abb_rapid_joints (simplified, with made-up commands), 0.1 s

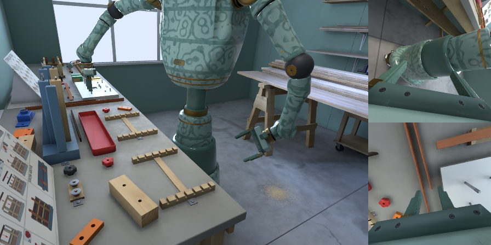R joints 18 82 -67 76 108 -46 20, 236 -612 892, 0 0 -100, -34 -94 0, 40. L joints 1 45 -111 56 -112 -62 38, -7 276 739, 30 -72 -62, -45 -68 58, 110. Torso joints 502. Base. Camera 898 647 1258, -72 -58 -39, -64 77 4
T_ROB_R: MoveAbsJ [18.3,82.3,-67.3,75.7,107.8,-46.1,20.3], v10, fine, tool0;
T_ROB_R: g_MoveTo 40.1;
T_ROB_L: MoveAbsJ [0.7,45.2,-111.0,56.4,-111.6,-62.0,38.2], v10, fine, tool0;
T_ROB_L: g_MoveTo 110.0;
Set_torso [502.3];
Set_base [0.0,0.0,0.0];

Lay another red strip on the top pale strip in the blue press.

T_ROB_R: MoveAbsJ [18.3,81.6,-67.2,74.9,107.8,-46.0,20.0], v40, fine, tool0;
T_ROB_R: g_MoveTo 18.1;
Set_base [-0.1,-0.1,0.0];
